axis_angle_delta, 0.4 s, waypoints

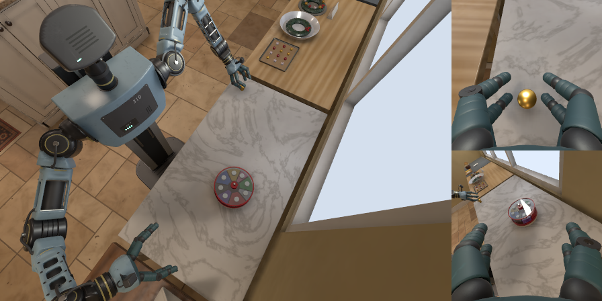R 535 -239 298, 16 84 -53, 89 -36 -30, 112, tips 19 -66 131, 19 66 131, -19 66 131, -19 -66 131. L 214 572 66, 72 13 -68, 18 -98 0, 46, tips 19 31 131, 19 -31 131, -19 -31 131, -19 31 131. Base. Camera 647 -96 946, -25 30 -92, 75 66 1

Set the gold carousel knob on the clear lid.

right position: 0.0 0.0 0.0; rotation: 0.34 -0.94 0.08 0.1
left position: 0.0 -0.2 -2.4; gripper: 4.6; thumb: 0.0 0.1 0.0; index: 0.0 0.0 0.0; middle: 0.0 -0.1 0.0; ring: 0.0 0.0 0.0
base: 0.0 0.0 0.0
